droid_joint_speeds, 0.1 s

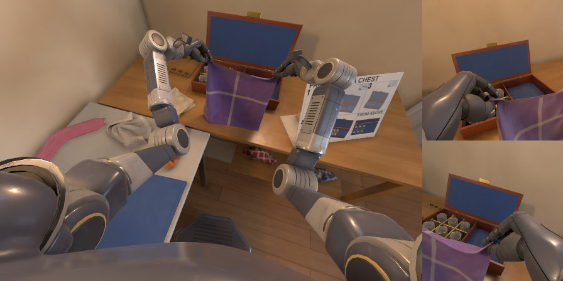R joints -3 43 11 83 17 -71 7, 676 -156 1067, 30 43 -85, 95 -13 27, 0, tips 15 43 125, 27 48 125, 7 50 126, -10 43 56, -22 42 51. L joints -9 57 31 61 23 -74 -19, 711 121 1067, 16 -57 -81, -95 13 -28, 0, tips 15 -55 119, 26 -56 126, 4 -46 121, -10 -43 56, -22 -41 51. Torso joints 631. Base. Head 9 59. Camera 102 11 1477, 51 8 -86, 16 -99 0

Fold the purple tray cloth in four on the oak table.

[0.00, -0.02, -0.01, -0.01, -0.01, 0.07, -0.03, 1.00, 0.000, 0.000, 0.000, 0.000, 0.000, 0.000, 0.000, 0.000, 0.000, 0.000, 0.000, 0.000, 0.000, 0.000, 0.000, 0.01, 0.01, 0.00, -0.04, 0.00, 0.03, -0.01, 1.00, 0.000, 0.000, 0.000, 0.000, 0.000, 0.000, 0.000, 0.000, 0.000, 0.000, 0.000, 0.000, 0.000, 0.000, 0.000, 0.000, 0.000, 0.000, 0.00, 0.00, 0.00]
